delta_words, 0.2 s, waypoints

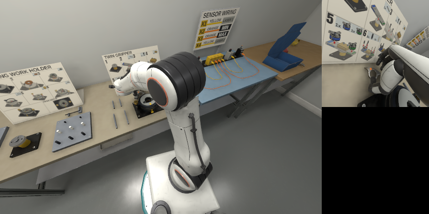R -169 601 626, 4 98 22, 27 -22 94, 32, tips 22 30 158, 22 104 160, 8 62 106, -14 57 94, -30 55 84. Base. Camera 1478, 0 78 62, 100 0 0

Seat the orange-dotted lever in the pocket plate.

R down 6 near 1 tipaway 0 open 1t500500500i500500500m500500500r500500500l500500499 B500500500
